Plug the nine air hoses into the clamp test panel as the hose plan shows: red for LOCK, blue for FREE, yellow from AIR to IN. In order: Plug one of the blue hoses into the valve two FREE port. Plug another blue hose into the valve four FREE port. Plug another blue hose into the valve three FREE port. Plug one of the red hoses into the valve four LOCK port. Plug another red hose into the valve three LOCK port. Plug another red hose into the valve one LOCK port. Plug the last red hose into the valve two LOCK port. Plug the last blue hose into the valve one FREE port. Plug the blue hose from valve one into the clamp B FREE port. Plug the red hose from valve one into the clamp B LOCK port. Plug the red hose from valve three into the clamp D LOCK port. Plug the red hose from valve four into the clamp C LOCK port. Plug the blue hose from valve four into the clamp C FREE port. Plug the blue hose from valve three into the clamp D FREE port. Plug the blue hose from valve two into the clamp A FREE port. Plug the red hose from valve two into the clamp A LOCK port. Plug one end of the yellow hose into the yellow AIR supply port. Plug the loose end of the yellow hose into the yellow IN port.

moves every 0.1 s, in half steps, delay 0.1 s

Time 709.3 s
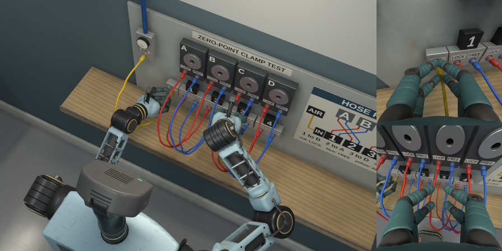C556 R541806461522569569595500469016t519484631i519516631m481517631r481483631e569818383 L490850514559534573577501437000t519503632i519493634m481496633r481514634e424866414

Lt500484492i500527485m500524486r500472486
Lt500483491i500528484m500525485r500471485
Lt500483490i500529483m500526484r500470484
Lt500482490i500530482m500527483r500469483
Lt500481489i500531481m500528482r500467482
Lt500481489i500532480m500529481r500466481
Lt500480488i500533479m500530480r500465480
Lt500479487i500534477m500531478r500464478
Li500535476m500532477r500463477
Lt500478486i500536475m500533476r500462476
Li500537474m500534475r500461475
Lt500477485i500538473m500535474r500460474
Lt500476485i500539472m500536473r500460473
Lt500476484i500540470m500537472r500459472
Lt500475483i500541469m500538470r500458470
Li500541467m500538469r500457469
Lt500474482i500542466m500539468r500456468
Lt500473481i500543465m500540467r500455467
Li500544464m500541466r500455466
Lt500472480i500544462m500541464r500454464
Lt500472479i500545461m500542463r500453463
Lt500471479i500546460m500542462r500452462
Lt500471478i500546459m500543461r500452461
Lt500470477i500547457m500544459r500451459
Li500548456m500544458r500451458
Lt500469476i500548455m500545457r500450457
Li500549453m500545455r500450455
hold
Lr500450456
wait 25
R507490487502500499500 L497498495i500548455m500545456
R517482476504500498500e521486479 L498498496t500476482i500542465m500538467r500456466
R539466456510500497500e542478450 L499498498t500494494i500520486m500516488r500476486
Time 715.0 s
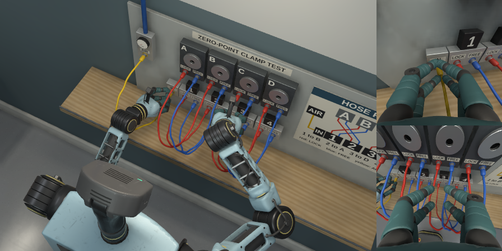C556 R542805460522569569595500469016t519484631i519516631m481517631r481483631e569818383 L490850514559534573577501436000t519501631i519493634m481497632r481514634e424866414

R555454439515500495500e549480433 L499498498t500512500i500496496m500492498r500498496
R569444428517500494500e550488421 L499496498t500515501i500491498m500487499r500503498
R570444425517500494500e543494421 Lm500486499r500504497
R558452438515500495500e531496433 L496494497t500507501m500490500r500504499
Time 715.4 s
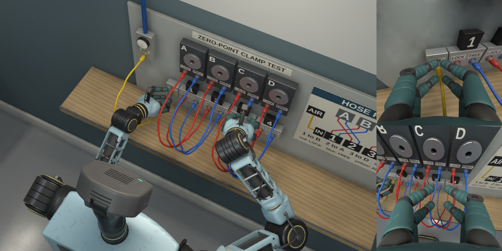C556 R551798451524563574595500469016t519484631i519516631m481517631r481483631e576816374 L490850514560535573577501436008t519513631i519489631m481489631r481515631e424866414

R542464455512500496500e522498449 L496490497m500496500
R524480477e511500472 L495480494m500500501r500500501
R511490490e504498489 L492468488i500499500
Re501498497 L484450481498496501500m500501500
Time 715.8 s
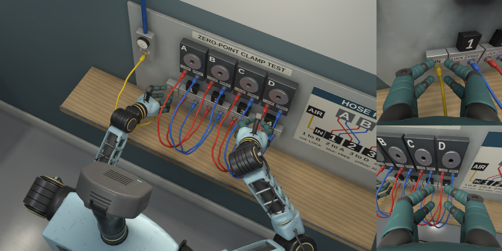C556 R558792444525557578595500469016t519484631i519516631m481517631r481483631e581815364 L490848514559535573577501436017t519517631i519484631m481482631r481517631e424866415

R498498496 L477432471498494501500
L468412462498492501500
L461400457496490502500
L456390452496488502500
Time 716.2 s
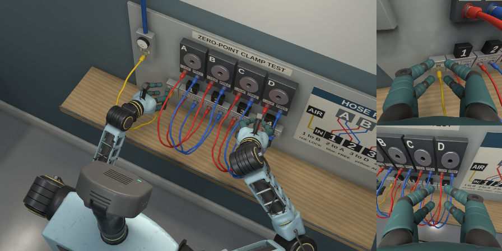C556 R558792444525557578595500469016t519484631i519516631m481517631r481483631e581815363 L486837509557536574579501439017t519517631i519483631m481483631r481517631e426865415

L454388452495486503500e526478539
L454386452496486502500
L453386450495486503500
L453386450495488503500
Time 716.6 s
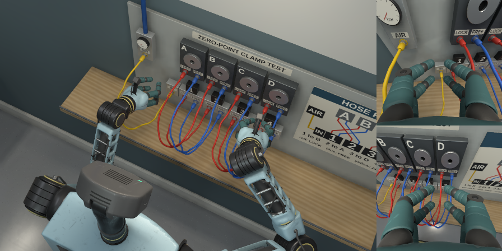C556 R558792444525557578595500469016t519484631i519516631m481517631r481483631e581815363 L479819502551538577583500445017t519517631i519483631m481483631r481517632e430862420

L453386450495488503500
L455390451496488502500
L457398454496488502500
L466418463496490502500
